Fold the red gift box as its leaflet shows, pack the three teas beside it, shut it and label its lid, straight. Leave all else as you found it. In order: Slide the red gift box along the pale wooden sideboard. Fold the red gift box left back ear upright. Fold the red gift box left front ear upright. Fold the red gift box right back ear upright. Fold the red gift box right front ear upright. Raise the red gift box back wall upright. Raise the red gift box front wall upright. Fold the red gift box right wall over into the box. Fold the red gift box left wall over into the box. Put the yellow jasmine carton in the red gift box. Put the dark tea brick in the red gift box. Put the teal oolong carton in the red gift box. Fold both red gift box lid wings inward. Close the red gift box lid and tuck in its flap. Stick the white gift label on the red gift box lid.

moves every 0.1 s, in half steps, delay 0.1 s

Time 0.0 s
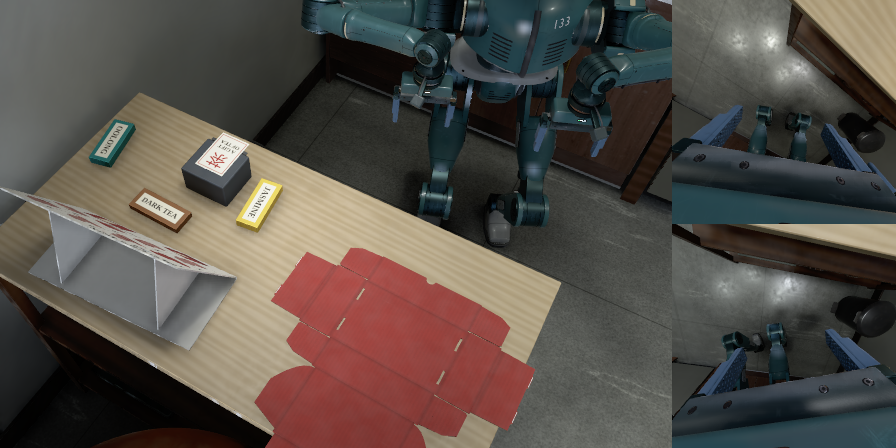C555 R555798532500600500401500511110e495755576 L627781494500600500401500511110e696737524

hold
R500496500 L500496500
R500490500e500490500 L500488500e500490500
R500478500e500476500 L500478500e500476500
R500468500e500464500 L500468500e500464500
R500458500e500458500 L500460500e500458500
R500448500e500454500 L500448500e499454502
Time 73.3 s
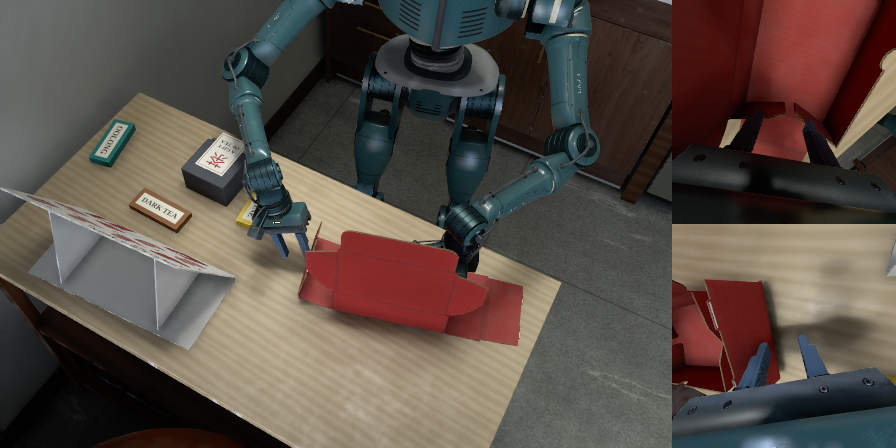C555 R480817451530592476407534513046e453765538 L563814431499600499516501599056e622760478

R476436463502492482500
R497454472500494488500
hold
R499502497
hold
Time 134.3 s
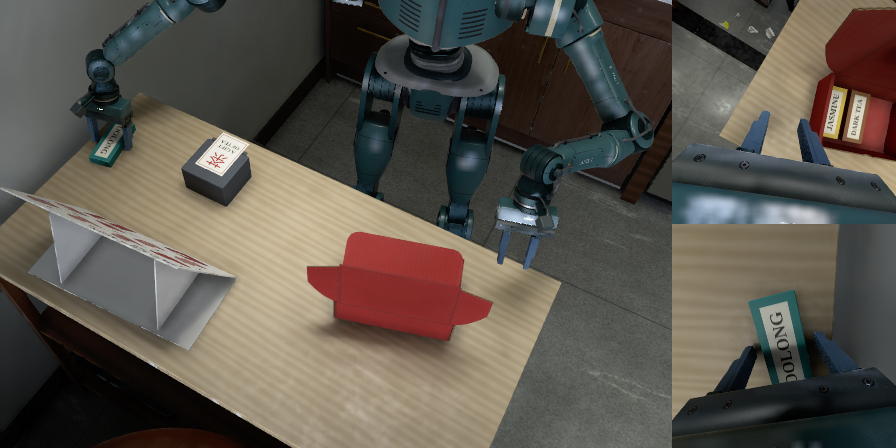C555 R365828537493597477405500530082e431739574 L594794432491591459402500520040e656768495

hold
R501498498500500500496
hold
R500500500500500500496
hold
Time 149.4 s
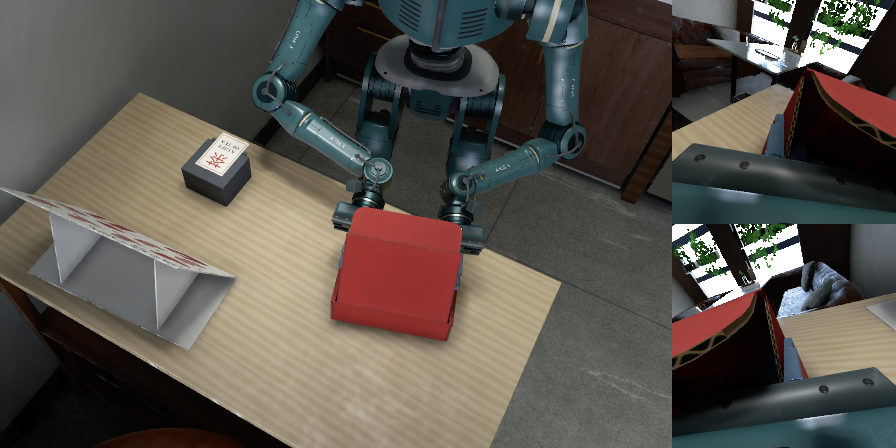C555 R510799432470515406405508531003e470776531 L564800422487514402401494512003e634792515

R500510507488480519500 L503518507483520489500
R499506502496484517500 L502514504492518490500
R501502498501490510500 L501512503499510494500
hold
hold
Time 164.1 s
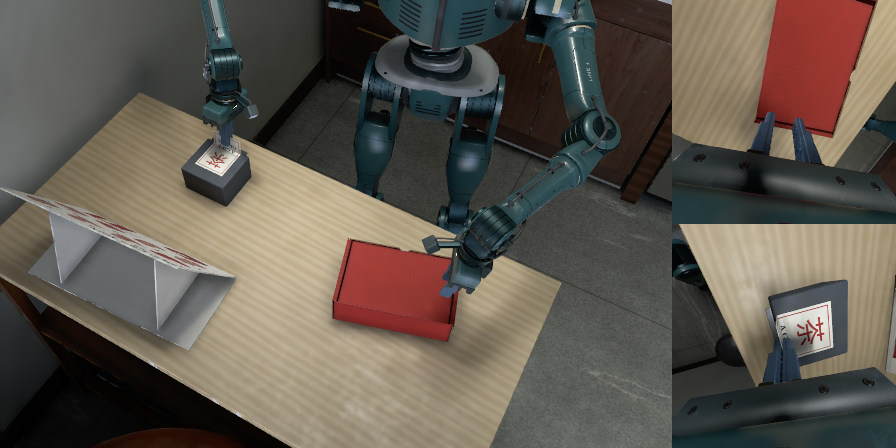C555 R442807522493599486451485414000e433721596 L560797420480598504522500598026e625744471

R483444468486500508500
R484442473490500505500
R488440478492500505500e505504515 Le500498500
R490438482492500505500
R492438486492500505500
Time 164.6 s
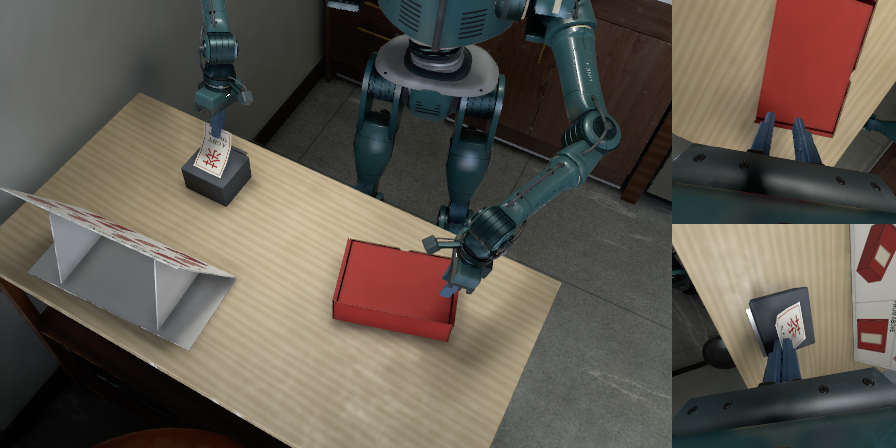C555 R438791515487596476453473416000e434721600 L560797420480598504522500598026e625743471

R494442491492500505500
R499448494491500504500
R498456499491502504500
R500474500495500504500
R500492500499500502500
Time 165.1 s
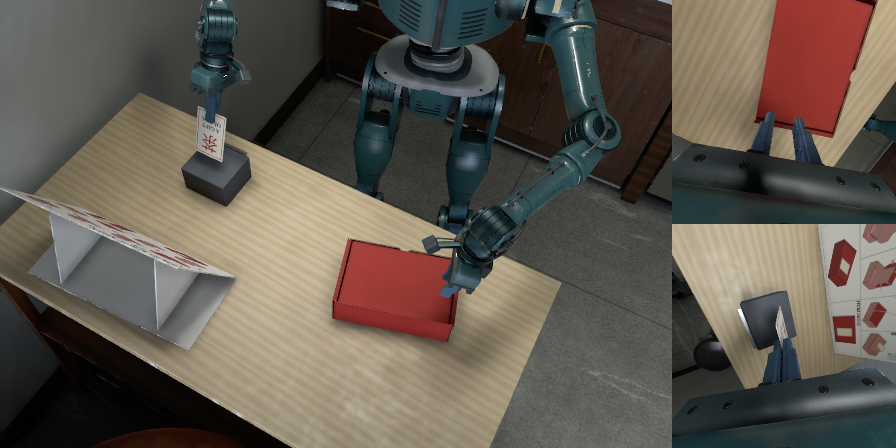C555 R437779514483594470454466418000e436720604 L560797420480598504522500598026e625743471

hold
hold
R534504472493498503500
R570506442488494504500
R589508427485492505500
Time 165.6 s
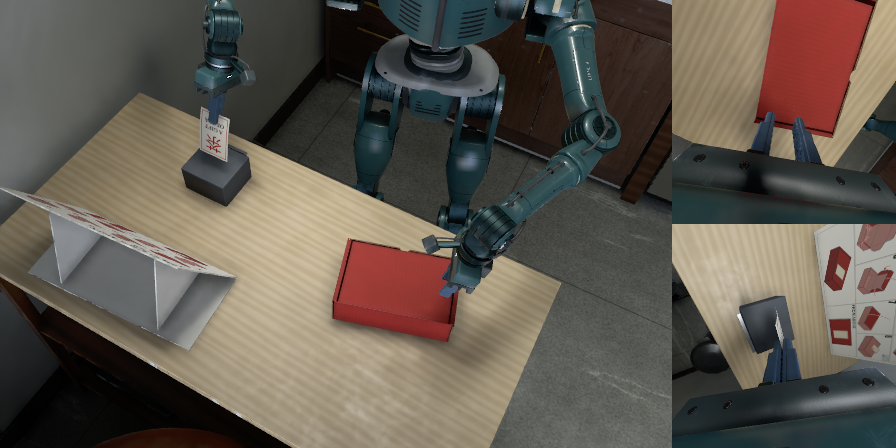C555 R444779509482592466456462419000e434720599 L560797420480598504522500598026e625743471

R587506427485492505500
R586506429484492506500
R586508429484492506500
R587508430485492505500
R587508430487492506500e501518382
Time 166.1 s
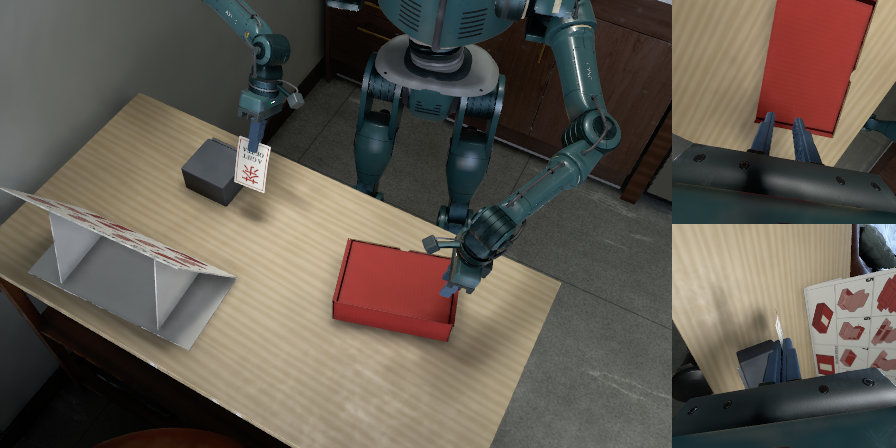C555 R466781490481586453464449422000e429725573 L560797420480598504522500598026e625743471

R586506429485492505500e511514382
R586506429485492505500e522520384
R586506432485492505500e534528387
R586506432485492505500e544530390
R587508430485492505500e550526395
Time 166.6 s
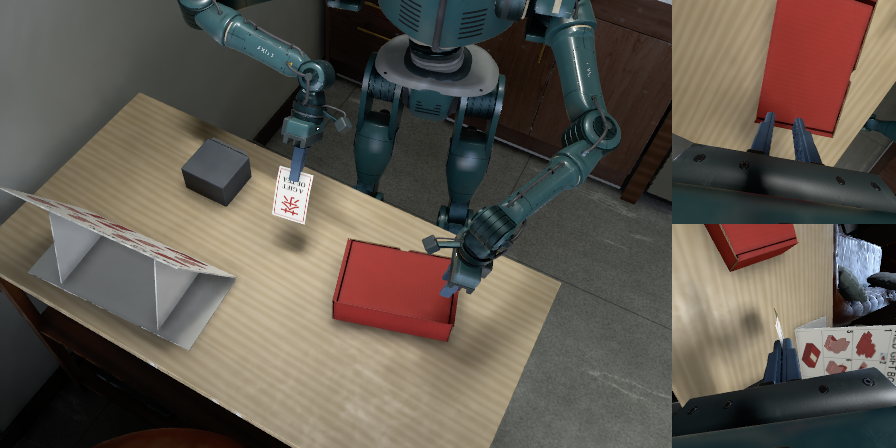C555 R486783474480579442471439427000e434729549 L560797420480598504522500598026e625743471

R587508430485492505500
R585506431484492506500
R586506432484492506500
R585508433487492506500
R586506432487492506500e576516430
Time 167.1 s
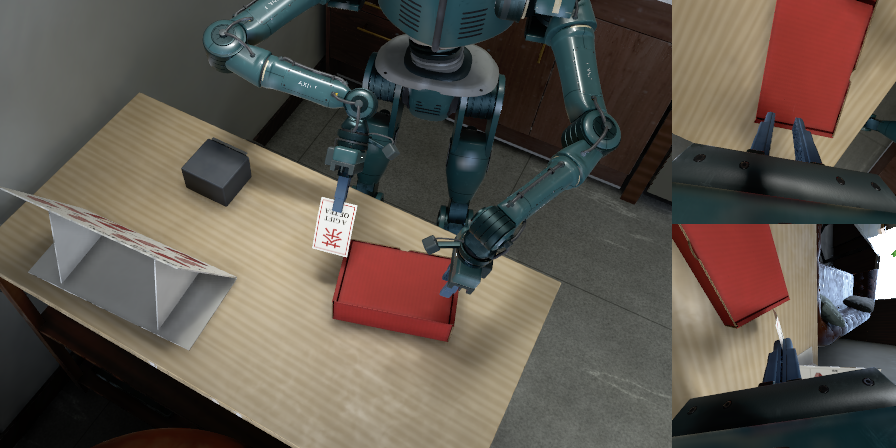C555 R511785454481569430480427434000e452738520 L560797420480598504522500598026e625743471

R585506431485492505500e576512437
R585506431485492505500e578514445
R583506432485492505500e581516452
R579506436485492505500e578514460
R551504461
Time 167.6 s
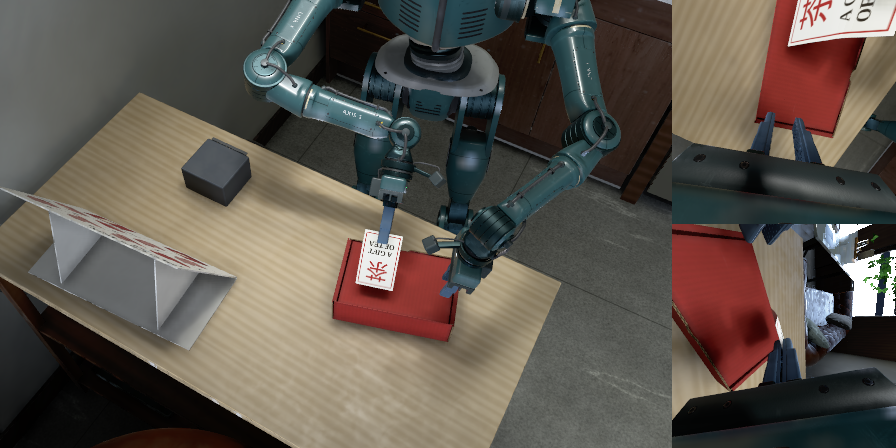C555 R532787436483558421487419443000e473741506 L560797420480598504522500598026e625743471

R519502486
hold
hold
hold
hold
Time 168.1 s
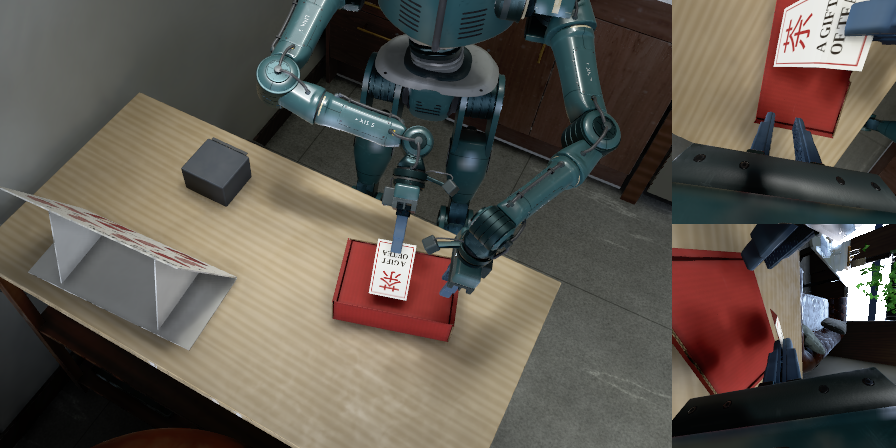C555 R535787434483557420488418444000e476742505 L560797420480598504522500598026e625743471

R498510506
R498520511
R496526514499498502500
R496526514
R496530510
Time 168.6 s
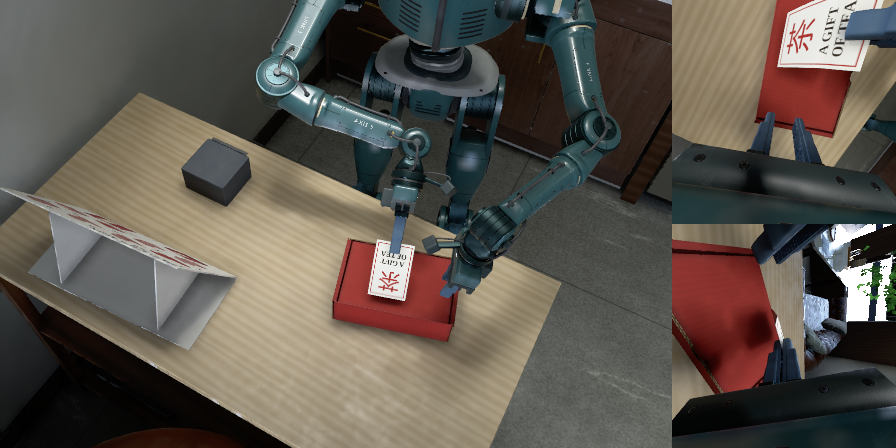C555 R534792436484557419489418444000e475745506 L560797420480598504522500598026e625743471

R500534504
R502534508497500501500
R504534517493500503500
R505536522489500502500
R505542522489500502500 L497502501
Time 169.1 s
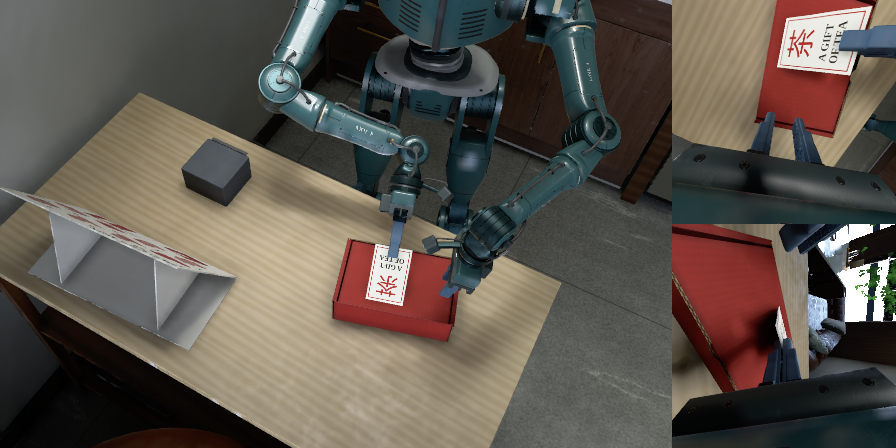C555 R534799439483554418490416447000e475749507 L560797420480598504522500598026e625743471

R505546518489500502500e512526508 L473508504501500503500
R504542512489500502500 L447516509502498504497
R500528507 L433520512503498507500
R498510503497500501500 L433520512503500507500
L435520513502500508500
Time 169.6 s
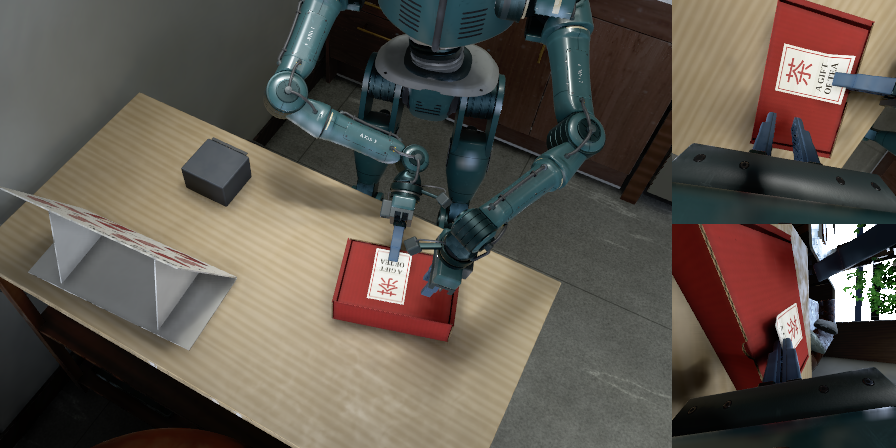C555 R535809442482547413491412454000e478756509 L548801422476597506521499598023e615745471

L433520512500500507500
L433522512500498507500
R500500500 L437522510501498506500
L457530508
L475538506501500503500
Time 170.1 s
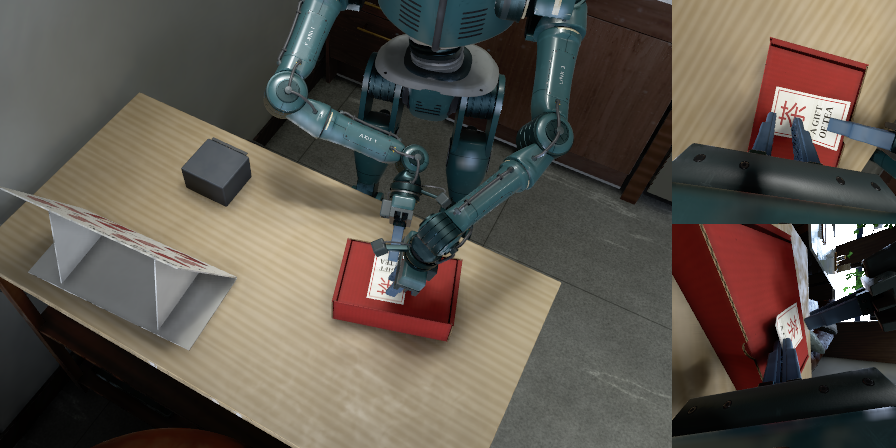C555 R535809442482547413491412454000e478756509 L532807425471595507520499598023e602747474

L492540502
L497532501
L501516498
hold
hold
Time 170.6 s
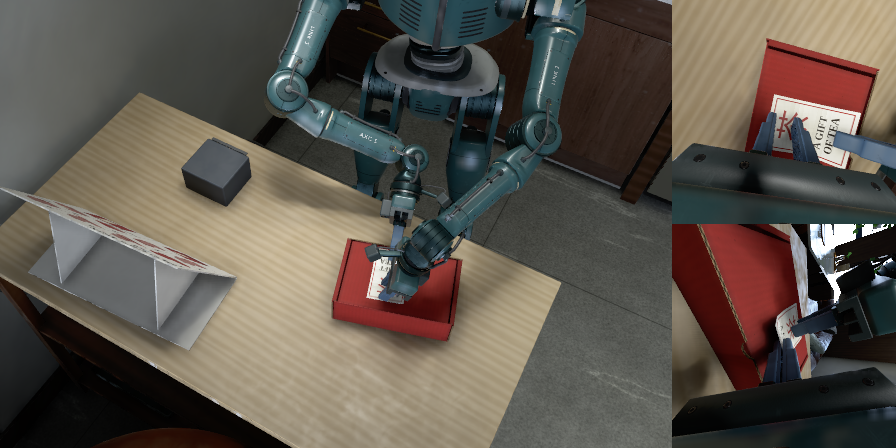C555 R535808442482546413491411455000e478756509 L531812426469595506520500598022e599749475

R499494497
R499488494500500500514
R499490494
hold
hold
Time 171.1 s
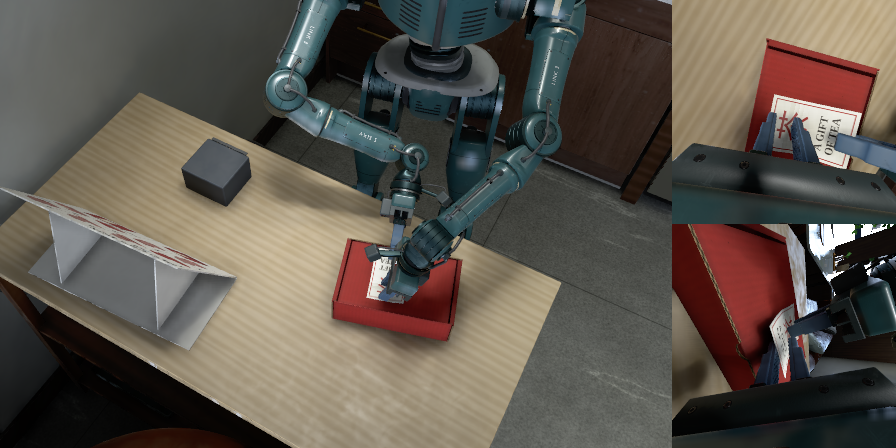C555 R535807442482546413491411455014e478755509 L531812426470595506520500598022e600749475

R499500502
R503498518
R506498539
R499494549503500499500
R482488550508500498500
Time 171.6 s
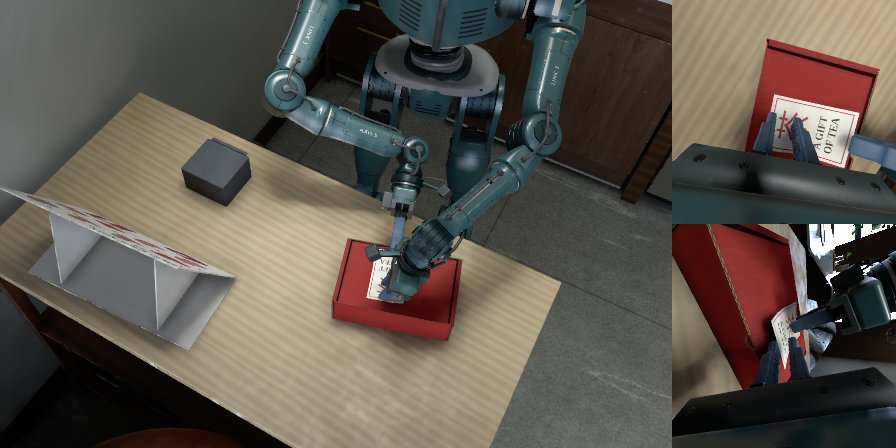C555 R536806449482547413491412454014e476756510 L531812426469595506520500598022e600749475

R452476550514500497500e438472520
R423466550517500496500e414454531 L502512501
R408462551519500496500e403446545 L503498507
R412464548519500496500 L505484518e531496492
R446476532514502497500 L509482539
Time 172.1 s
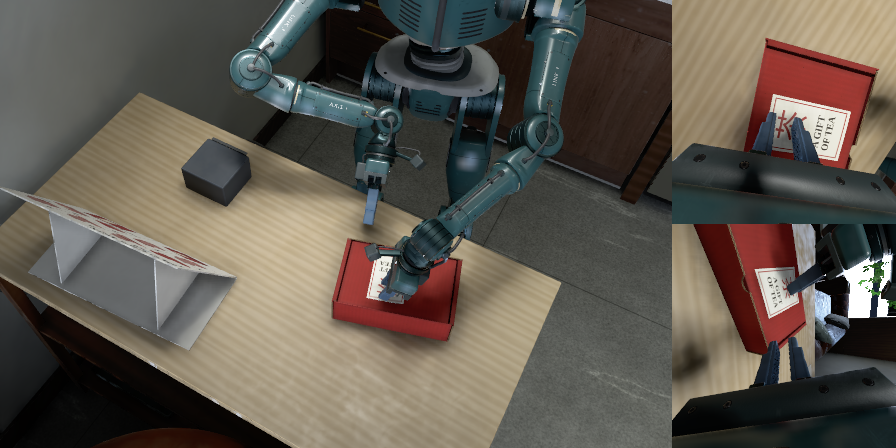C555 R520798461484558420489419443014e460748517 L531812426470595507520500598023e600750475

R480490513 L512488555
L514500561
L513506554
L506516535
L503524514500500500503
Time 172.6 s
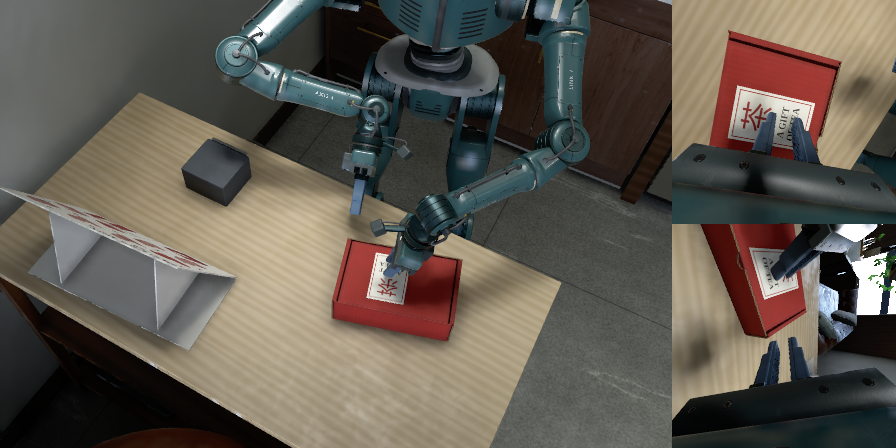C555 R515796464484561423488421440014e453744521 L534811440470595506520500598023e615754474

L499506497
L498482492502500501511
L495480482
L494490475500500500508
L494500472
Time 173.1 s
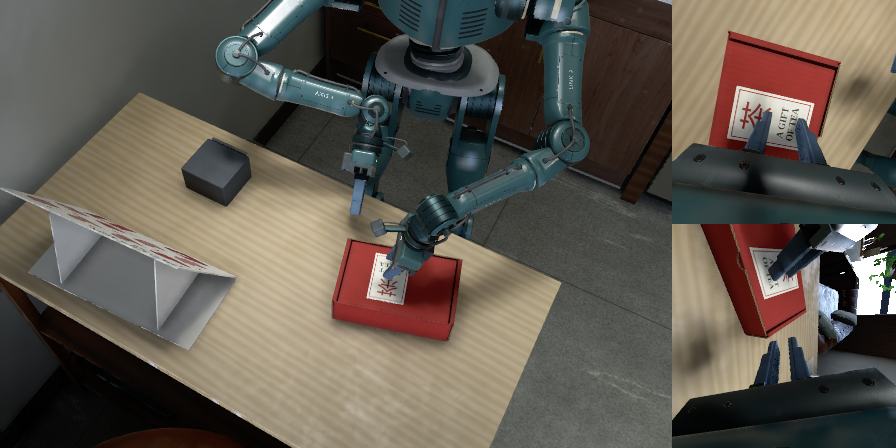C555 R515796464484561423488421440014e453744521 L534810437470595507520499598042e613753474

L494506475
L496518483
L497524493
L501520498
hold
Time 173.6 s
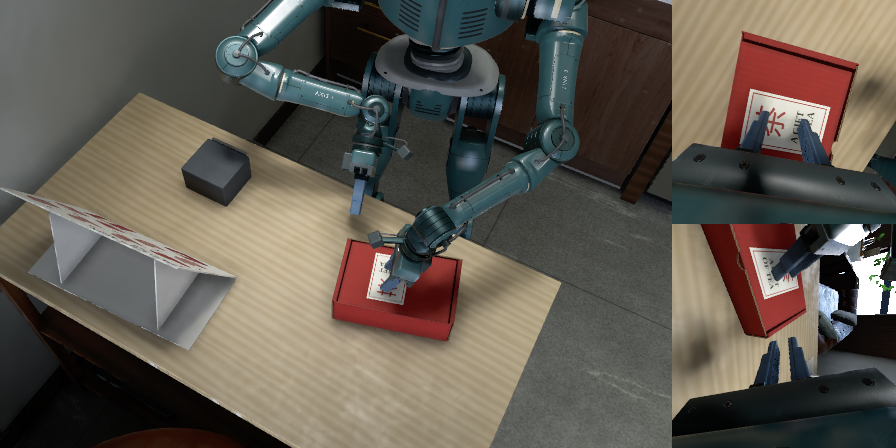C555 R515796464484561423488421440014e453744521 L533812433469595506520500598042e609753475

hold
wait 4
R498500496
hold
hold
hold
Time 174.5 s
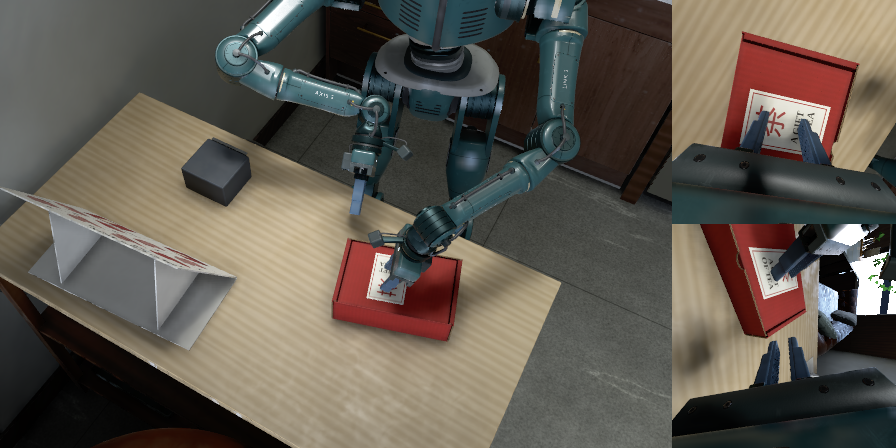C555 R515796464484561423488421440014e453744521 L533812433469595506520500598041e609753475

R498502499500500500514 L510480499502500497505
R500502500500500500529 L521450497500500496515
L537442495499500494500e539470484
R502500501500500500532 L553458496500500493514
L559470493501500491500
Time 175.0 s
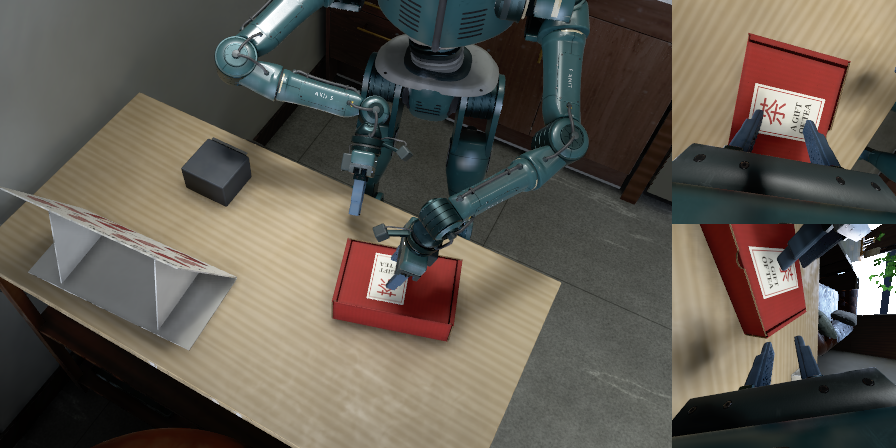C555 R515796464484561423488421440035e453744521 L537805433472596506520500598056e614749473

R498500499500500500528 L559472493498502492513
L559472493498502492500
R500500500500500500524 L559470493498500492513
L559470493499500490500
R500500500500500500521 L559472493499500490514
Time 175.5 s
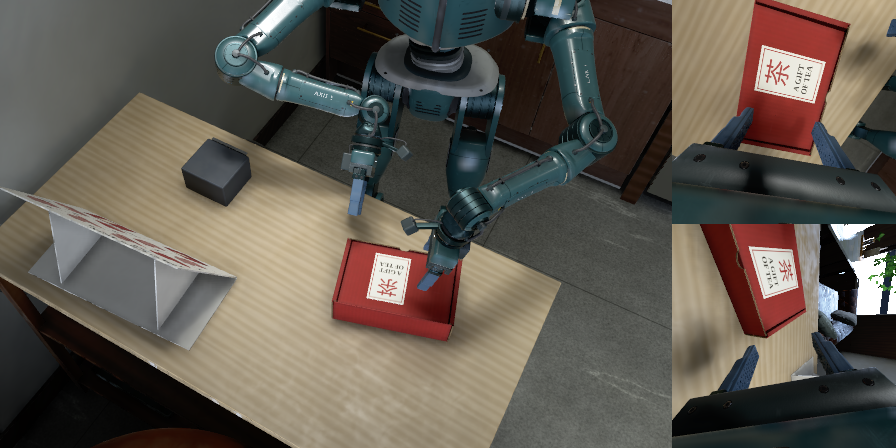C555 R515796464484561423488421440080e453744522 L552797431479598504521500598086e625745471

L560472491498500492500
L555474492498500492500
L537484495
L513494499
hold
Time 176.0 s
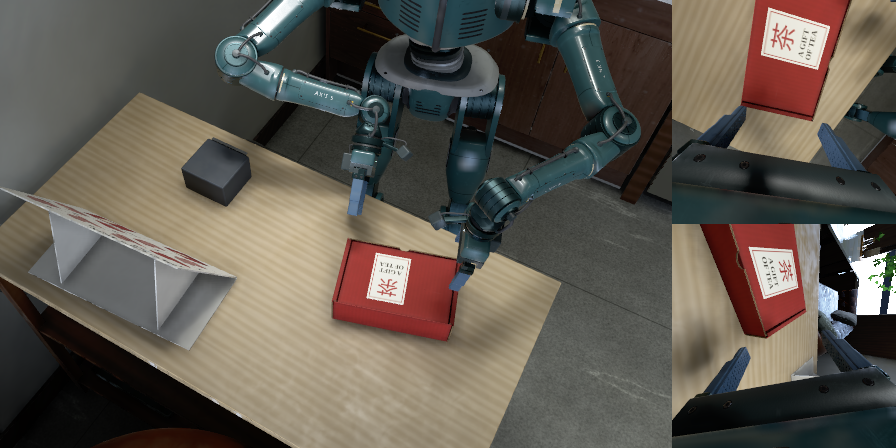C555 R515796464484561423488421440101e453744522 L566790429486599503520500598100e634741472

hold
hold
hold
R502500501
hold
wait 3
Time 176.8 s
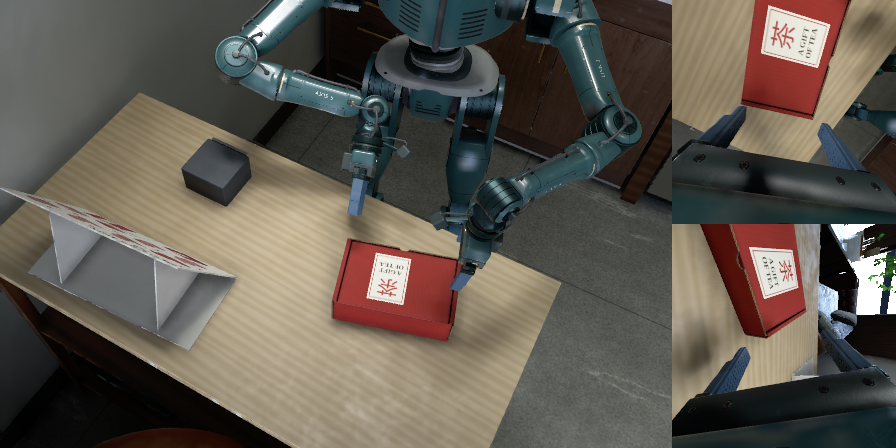C555 R515796464484561423488421440101e453744521 L566790429486599503521500598100e634741472

hold
hold
hold
hold
hold
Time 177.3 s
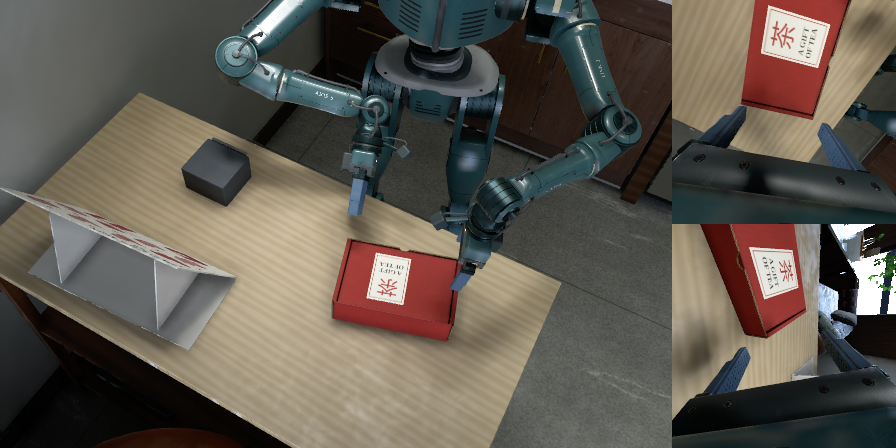C555 R515796464484561423488421440101e453744521 L566790429486599503521500598100e634741472

done
